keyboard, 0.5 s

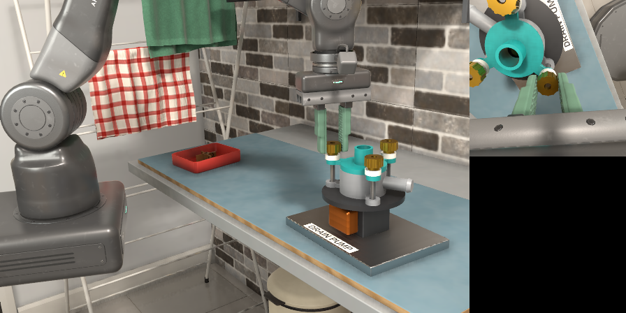R 148 244 836, 0 100 0, -99 0 -15, 25. Camera 408, -2 29 96, 100 6 0

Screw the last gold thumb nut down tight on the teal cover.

> f1 e21 x25
